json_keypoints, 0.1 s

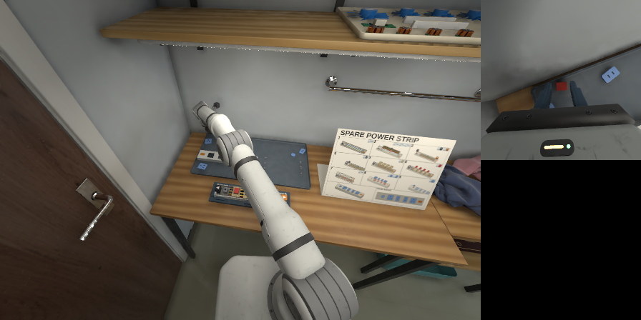R 828 313 51, 43 -19 -88, -40 -92 0, 36. Base. Camera 2 153 726, 67 2 -74, 4 -100 0
{"arm": {"points": [776.0, 335.8, 157.3, 839.0, 338.5, 51.4, 816.5, 287.5, 51.5]}, "base": [0.0, 0.0, 0.000]}

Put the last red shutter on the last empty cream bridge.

{"arm": {"points": [776.3, 334.8, 137.8, 839.3, 337.5, 32.0, 816.9, 286.5, 32.0]}}
